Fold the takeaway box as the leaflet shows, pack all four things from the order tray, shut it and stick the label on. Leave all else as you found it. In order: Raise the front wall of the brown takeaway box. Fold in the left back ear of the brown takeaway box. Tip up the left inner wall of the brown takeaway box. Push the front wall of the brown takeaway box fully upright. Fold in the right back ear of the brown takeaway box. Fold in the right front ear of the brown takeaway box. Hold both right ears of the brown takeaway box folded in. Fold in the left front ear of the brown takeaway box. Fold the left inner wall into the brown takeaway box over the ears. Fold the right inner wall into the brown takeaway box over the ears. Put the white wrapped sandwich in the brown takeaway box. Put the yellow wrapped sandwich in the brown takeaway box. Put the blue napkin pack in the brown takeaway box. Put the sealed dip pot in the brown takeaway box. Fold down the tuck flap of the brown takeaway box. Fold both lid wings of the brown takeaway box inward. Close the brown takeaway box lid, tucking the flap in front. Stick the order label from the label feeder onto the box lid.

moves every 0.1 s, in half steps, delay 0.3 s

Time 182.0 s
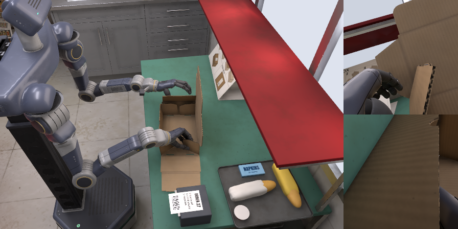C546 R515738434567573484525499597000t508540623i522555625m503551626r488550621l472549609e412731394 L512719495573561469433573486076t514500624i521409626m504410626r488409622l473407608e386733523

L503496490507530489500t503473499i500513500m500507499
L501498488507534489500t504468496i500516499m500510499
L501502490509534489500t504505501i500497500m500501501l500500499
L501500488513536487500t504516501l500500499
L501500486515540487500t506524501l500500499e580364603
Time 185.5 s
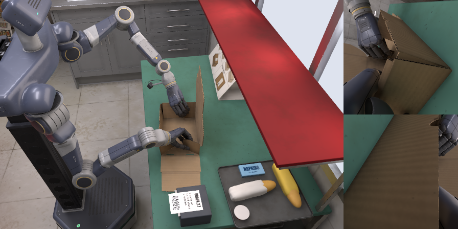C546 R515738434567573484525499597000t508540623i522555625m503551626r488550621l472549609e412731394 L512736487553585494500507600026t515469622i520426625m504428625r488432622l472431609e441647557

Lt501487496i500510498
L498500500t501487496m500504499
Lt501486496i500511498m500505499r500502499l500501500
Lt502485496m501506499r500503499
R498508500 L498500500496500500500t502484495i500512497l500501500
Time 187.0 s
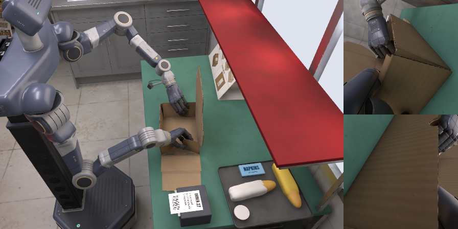C546 R515738434566573484524499597000t508541623i522554625m503552626r488551621l471549610e412731394 L511736488553583483500520598016t514466623i521435625m504435626r488435621l473436609e436657563

L502498500502500500500t502488496i500506498m500504498r500502499l500501500
L502498500506500498500t500501500i500499500m500499500r500499500l501500500
L500498498512498499500l500499500
L500498498518498499500i500501500m500501500
L500500498522500500500r500501500l499500500
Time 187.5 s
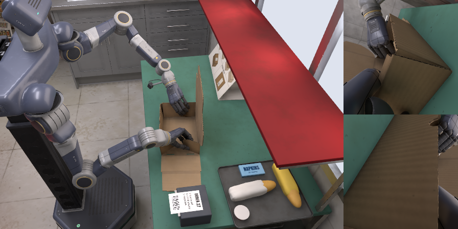C546 R515738434567573484524499597000t508541623i522554625m503552626r488551621l471549610e412731394 L511736488553584484500518598017t514466623i521434626m504434626r488435621l472436609e436656563

L502502496522500500500t500501501m500502499l500501500
L502506496520500502500t502493499i500508498m500505498r500506500l500502500
L500508498518500501500t503482494i499514496m501507497
L500508500512500501500t504472488i499518494m501509497
L500508500506500500500r500504499
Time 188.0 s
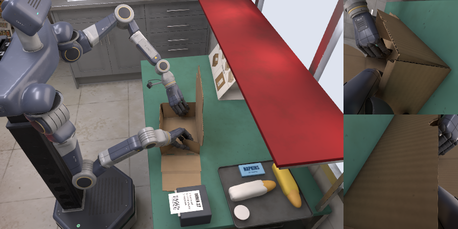C546 R515738434567573484524499597000t508541623i522554625m503552626r488551621l471549610e412731394 L511735488553585499500501600021t514468624i521431626m504433626r488434621l472436609e441645556

L500504498496500500500r500504499l500501500
L498502496486500501500r500504499
L498500498476502500500t504478491i500513496l500501500
L498498498468502499500r500505498
L500496498470500500500
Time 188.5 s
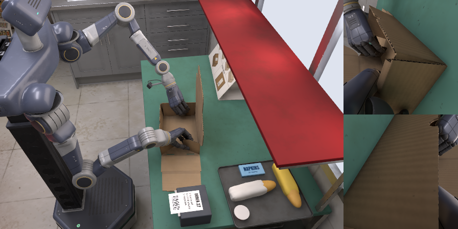C546 R515738434567573484524499597000t508541623i522554625m503552626r488551621l471549610e412731394 L512736489553584504499496600009t514462622i520437624m504438624r488439621l472437609e444640551

R496530500 L500496498476500500500t505478490i499511496r501507497l500502500
L500496498484500499500
Lt505476489i499509497
Li500508497m500503499
hold
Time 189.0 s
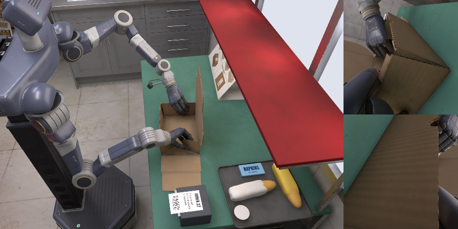C546 R515738434567573484524499597000t508541623i522554625m503552626r488551621l471549610e412731394 L511736489553583485499519598009t513463622i521440624m505438624r487438622l473437610e437655563

hold
Lt506476489
L500498498
L498496498
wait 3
Li499507498
L498496498496500500500
L498496498492500499500
L500498500488500499500
L500498500484500499500m499502499
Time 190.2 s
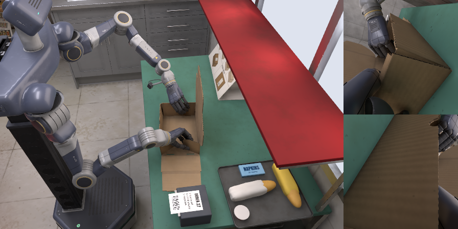C546 R515738434567573484524499597000t508541623i522554625m503552626r488551621l471549610e412731394 L511736489553583483500520598009t514463623i521440624m505438625r488438622l473437610e436657564

L500496500484498499500l499505499
L500496500486498499500m500502500
L500496500490498497500i500506498
hold
Lt506475489i500505498m500502499
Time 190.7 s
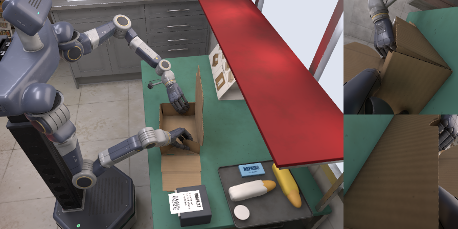C546 R515738434567573484524499597000t508541623i522554625m503552626r488551621l471549610e412731394 L511735489552581475500530595009t514464622i520441624m504438625r488438622l473434610e433663566

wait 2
Lr500509496
Lt505481493i500504499m500501500r500506498l499504499
L500496498502498498500t502493498i500501500r500502499l500502500
L500496496510498499500t500501500i500499500m500499500r500499500l500499500
L500498494522498500500t500502500i500498500m500498500r500498500l500498500
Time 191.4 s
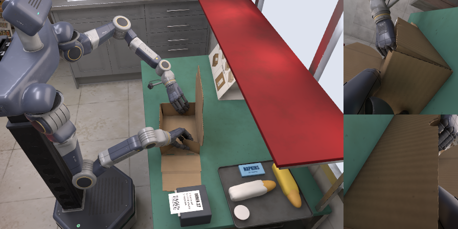C546 R515738434567573484524499597000t508541623i522554625m503552626r488551621l471549610e412731394 L511736489553581474500530595009t514464623i521441624m504438625r488437622l473434610e432664566

L500500494532500501500
L500502494534500501500
L500504494532500501500t501503501i500499500m500505500r500506499l499506499
L500506496526500500500l499506499
L500508496518500499500i500499500m500506500r500506499l499506499
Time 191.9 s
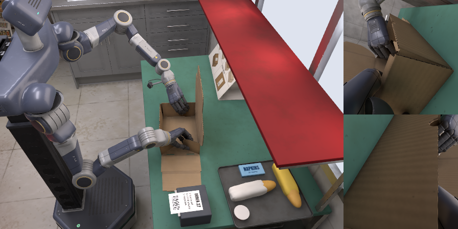C546 R515738434567573484524499597000t508541623i522554625m503552626r488551621l471549610e412731394 L511735488553584490500512599016t514467623i521437625m504436625r487435622l474432610e439648559

L500508500510498501500t501491498i500504499m500502498r500502500
Lt502479493i500510497m500504497
L500502502494500500500t503472488i499515495m500507496
L500500500482500501500r501505498
L498496498472502500500t503478490i499512496m501508497r501506498l500502500
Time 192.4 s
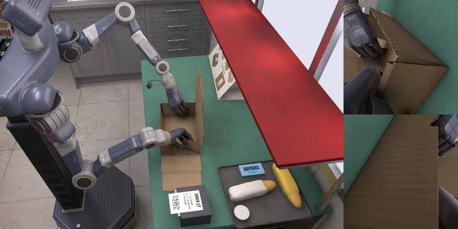C546 R515738434567573484524499597000t508541623i522554625m503552626r488551621l471549610e412731394 L511736488553585505500494600015t515468624i521436625m504440626r487441621l473439609e444639550

L498492498468502499500t503479491
L498492498472500500500
L500492498478500498500t504477490i500508497r500507497
Li500507498m500505498
Lt504475489i500506498l500503499
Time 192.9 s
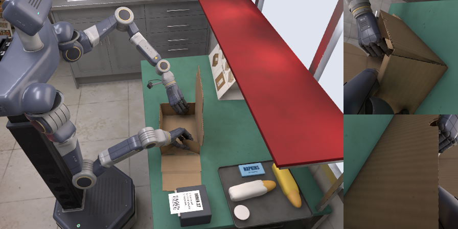C546 R515738434567573484524499597000t508541623i522554625m503552626r488551621l471549610e412731394 L511736489553584491499511599005t515462622i520443623m504442624r488442622l472440609e439651560

L500496498496500498500i500505498
hold
Lm500504498
hold
R498526500 L500496498498500498500
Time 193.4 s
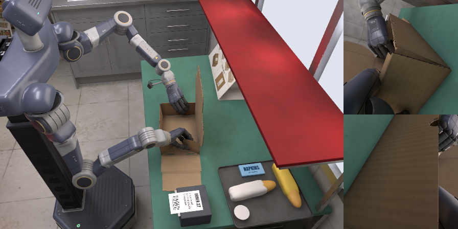C546 R515738434567573484524499597000t508541623i522554625m503552626r488551621l471549610e412731394 L511736489553584484499519598005t515464623i521444623m505443624r487442622l473439609e436656563

R500522498500502506500 L500496498500500498500
R504514496 L500496496504500498500
R507506491498498504500 L500496496506500498500
R505500482498492502500 L500498496506500498500r501507497
R498500474500480498500 L498498498506498498500l499502500
R492500469500472496500 L496498500504498498500t504474489i499509497m500507498r501508497
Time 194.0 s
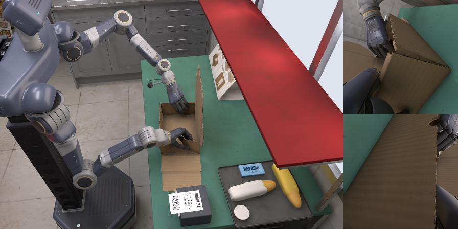C546 R516738434566574483525499597000t509541623i522555625m503552626r488551621l472549609e413731393 L511735489552584486500517599005t515463623i521444623m504443624r487442622l473439609e437655563

R491502467500470496500 Ll499502500
R492508473500474496500 Ll500503499
R493514483500486498500 Li500510496
R495520490500494498500 L500500502
R496524494 Lr501509496
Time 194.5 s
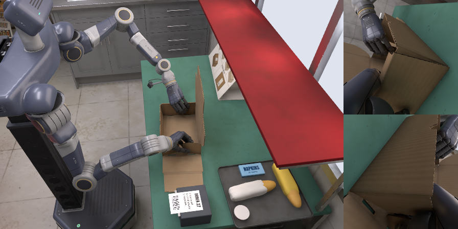C546 R515737428569573495507500600000t510540624i522553625m503552626r488552621l472551610e414730390 L511735488552585490500512599004t516462623i520443624m504442625r487442622l472439609e438650561

R496524496
hold
hold
L500504502502498494500t503479491i500507498m500506498r501508496
L500510500509498489500t502482493i500505498m500505498
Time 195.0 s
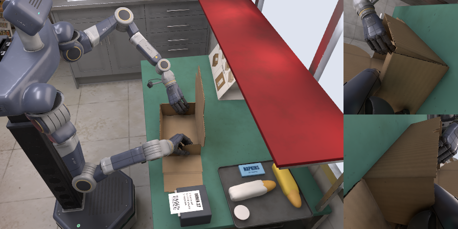C546 R515738427568573499500501600000t509540624i522552624m503552626r488552621l472551610e415730389 L511735488552585490500512599004t516462623i521443624m504443625r487442622l472440609e438650560

L498516500513498483500t502485494i500504499m500504498r501507497l500502500
L498520498516498481500t501486495i499504499
L498526498513498485500t501487496i499503500m500503499r501506498
L498530500509500491500t500487495i499505498m500504498r500501500
L498534502
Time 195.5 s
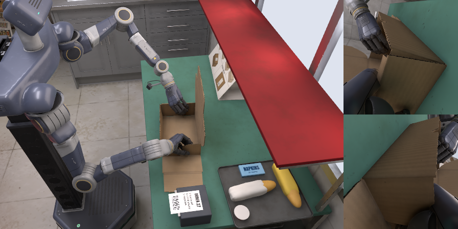C546 R515738427568573499500501600000t509540624i522552624m503552626r488552621l472551610e415730389 L511736488557582495500506600004t516462623i521443624m504443625r487443621l472441609e439650560

L500536502t501488495r500502500
L500538502t501488496
L500538502i500504499
L500540502m500503499r501503499
Lt502488496
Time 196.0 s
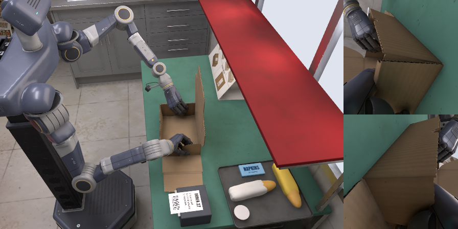C546 R515738426568573499500501600000t509540624i522552624m503552626r488552622l472551610e415729389 L511737488560580501498500600005t515463623i520443624m504443625r487443622l472442609e441647557

hold
L500538504
hold
hold
L500540504
hold
L500542504
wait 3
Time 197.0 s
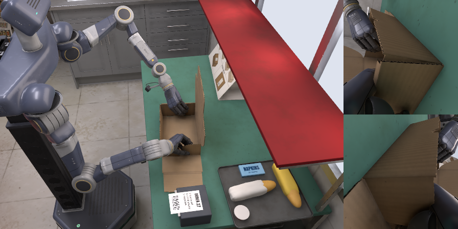C546 R515738426568573499500501600000t509540624i522552624m503552626r488553622l472551610e415730389 L511737488559580501497500600005t514463623i520443624m504443625r488444622l472442609e441647557

hold
L500536504499506492500t502485495i500505498
L502530504494506496500t504476490i500510496m501506497r500504498l500501500
L504520506490504501500t504473488i500512495m501507497
L504510506488504505500t505472488
R498524498 L506502506488504505500l500501500
L506498504488502505500
L506498504m500508497
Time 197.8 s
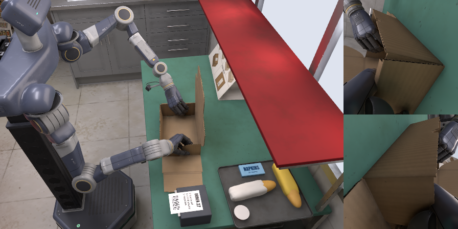C546 R515738426568573499500501600000t509540624i522552624m503552626r488552622l472551610e415730389 L511737488557582498498503600004t514463623i521444624m504444624r487444621l472442609e440648557

Lt504474488l500503499
hold
hold
hold
hold
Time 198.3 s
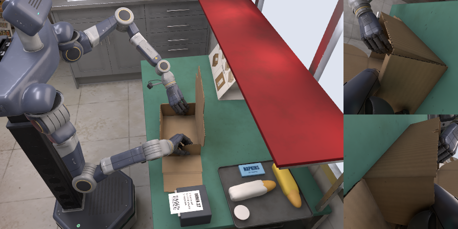C546 R515738426568573499500501600000t509540624i522552624m503552626r488552621l472551610e415730389 L511736488553584492500509600004t515462623i521444624m504443625r487443622l473441609e439650559

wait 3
L502504502500500496500t503478490i499510496m501507496r501504498l499502500
L502512500507498491500t502481492i499508497m501506497r501504499
L500518496509498485500t502483493i499507497r501503499
L498524494511500483500t501485495i499506498m500505498r500503499l499503499
L498530494511500485500t502485495i499505498m500504498l500502499
L500536496t502486495r500502499
L500538498i500504499m500503499
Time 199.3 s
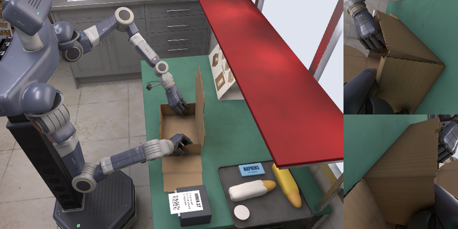C546 R515738427568573499500501600000t509540624i522552624m503552626r488552621l472551610e415730389 L512737488558582496499505600004t515463623i521444624m504443625r488443622l472442610e440650559

L500540498t502486495i500503499
hold
L500540500t502486496m500502499
hold
hold
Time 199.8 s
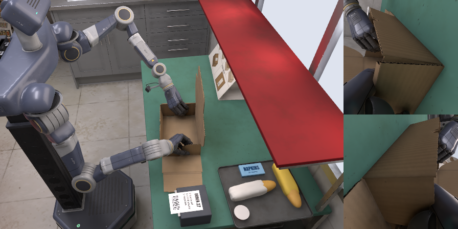C546 R515738426568573499500501600000t509540624i522552624m503552626r488552621l472551610e415729389 L511737488560580501497500600005t514464624i521445624m504444625r488444621l472444609e441647557

L500542498t502486496
hold
Li500502499
hold
L500542500
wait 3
L500538500495506492500t504479492i500506498m500504499
L502530500488506495500t505471487i500510496m501506497r500502499
L504520502482506501500
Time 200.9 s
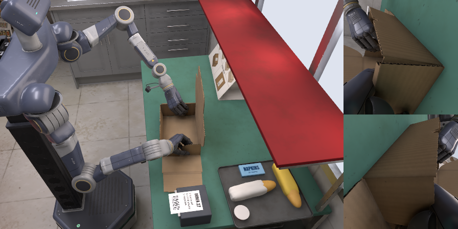C546 R515738426568573499500501600000t509540624i522552624m503552626r488552621l472551610e415730389 L511737487559580502497500600005t514465624i521445624m504444624r488444621l472444609e442647556

L504510504476508504500t505469486i499510496m500506497
L504502504474506504500
L504498502478506502500
L504498500484504501500m501507497
hold
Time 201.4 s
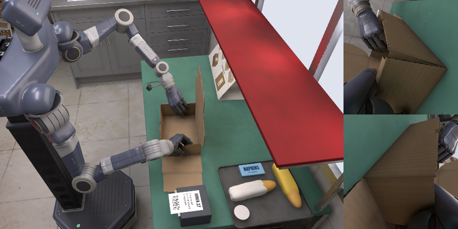C546 R515738426568573499500501600000t509540624i522552624m503552626r488552621l472551610e415730389 L511737487554583491498512599004t513464624i521446624m504445624r488444621l473442609e439652560

hold
hold
hold
Ll498503499
hold
hold
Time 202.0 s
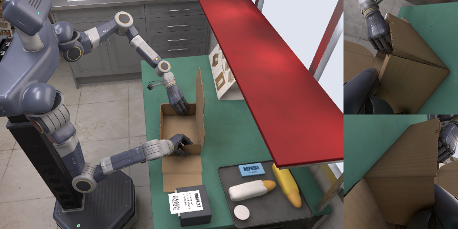C546 R515738426568573499500501600000t509540624i522552624m503552626r488552621l472551610e415730389 L512737487553584485498519598004t513465624i521447623m504445625r487443621l473440609e437657562

hold
L500504500500502494500t505474489i500507497m500506497
L500510498513502489500t504477491i500505498m500505497r500503499l498503500
L498518498521500484500t504479493i500504499m500504498r500502499
L496524496524500482500t503482494i500504499
L496530496521502484500m500504498l501503500
L496536496t502484494i499504498
L498538498
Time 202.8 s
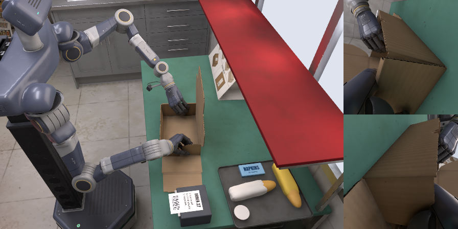C546 R515738426568573499500501600000t509540624i522552624m503552626r488552621l472551610e415730389 L512737487558581495498507600004t514464624i521445624m504444625r487443621l472442609e439652560

L498540500t502484495m500503499l500501500
L498542500t503484495i500503499r500500501
L498542500501504490500t503485495
Ll500501500
Lr500502499
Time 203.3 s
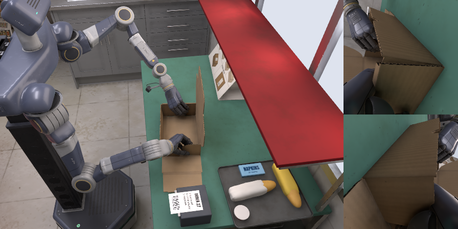C546 R515738426568573499500501600000t509540624i522552624m503552626r488552621l472551610e415730389 L512737487560580501498500600005t514465624i520445624m504445625r487444621l473445609e442648556

hold
hold
L498542500
hold
hold
L498544500
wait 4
R504504498500500500500
hold
hold
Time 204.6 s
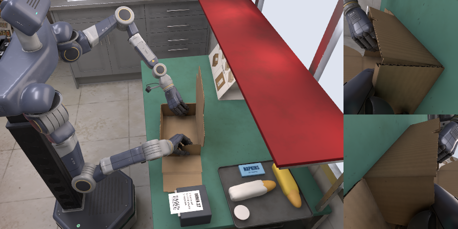C546 R515738426568573499500501600000t509540624i522552624m503552626r488552621l472551610e415730389 L512737487559580502497500600005t513465624i521445624m504445625r487445621l472445610e442647556

hold
hold
R504502500500500500500
hold
hold
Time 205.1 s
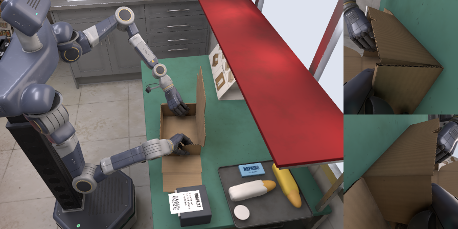C546 R515737426568573498500502600000t509540624i522552624m503552626r488552621l472551610e416729388 L512738487560580502497500600005t513466624i521446624m504445625r487445621l472445610e442647556

hold
R500514500502500496500t507525489i498489495m502492496r500498499l501498499 L498534502498506494500
R498524500504498494500t503510497i499496499m501497499r500499500l500499500 L498528502498504498500
R500526498t500499500i500501500m500501500r500501500l500501500 L500518500498502504500
Rt501498500i501502500m499502500r500502500l500502500 L502508500497502508500
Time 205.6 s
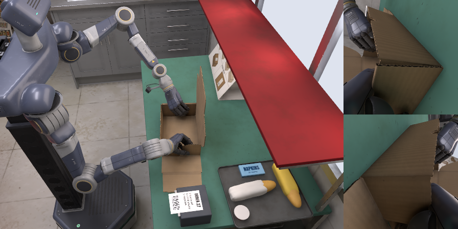C546 R515737426568574498500502600000t509540624i522552624m503552626r488552621l472551610e416729388 L512738487560580502497499600005t513466624i521446624m504445625r487445621l472445610e442648556

R502524500t501498500i501504500m499503500r500504500l500503500 L502504498497500508500
R502520502t501497500i501505500m499504500r500504500l499504500 L500500498497500508500r501501500
R500518502t503495500i500507501m500508500r500506500l500510499
R500518502t506501500i499501502m501495499r500495500l501498499
R502520502t505502500i499501502r500495500
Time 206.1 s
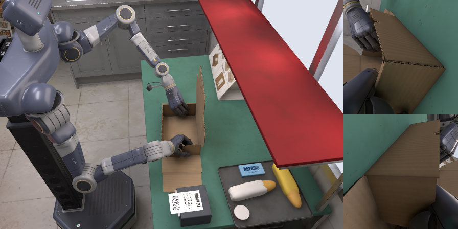C546 R516739426567574499500501600003t509536624i522554624m503555626r488555622l472554610e416730388 L512738487553585502497499600005t513465624i521445624m504445625r487444621l473445610e443643552

R504520502t503501500i500499501m501493499
R504520500t501500500i500498501m501497500r500497500
R504522498i500498501m500499500 Lt503486496
R504522498i500497501
Rt501512497i500498498m500497498r500496500l500497500
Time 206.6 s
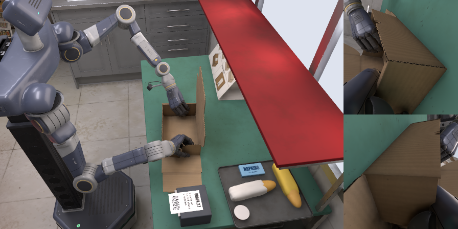C546 R516739427567574500500501600003t515535624i521554624m504552625r488553622l472553609e416729388 L512738487553585501497500600005t513465624i521444624m504444625r488444621l473445610e443644553

Rt502523492i500493496m501494497 L500502498
R504522496t504531486i499488492m501492495
Rt504528487i499488494r501494497
Rt504528487i499486494m501491496l501498499
hold
